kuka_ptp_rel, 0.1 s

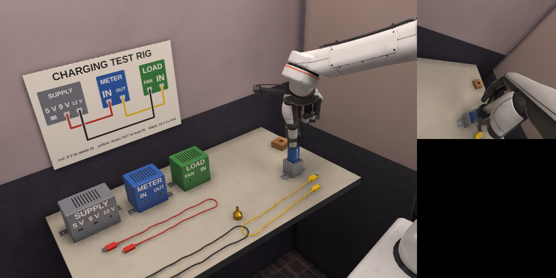R joints -7 -13 125 -57 67 62, 500 -53 130, -2 0 -100, 58 -82 -1, 42, tips 22 35 177, 34 98 178, 9 99 178, -14 57 93, -30 55 85. Torso joints 364. Camera -73 775 689, 66 -57 -48, -68 -73 -8

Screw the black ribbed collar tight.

PTP_REL {A1 2.52, A2 -1.45, A3 1.11, A4 6.06, A5 -5.63, A6 -9.62}
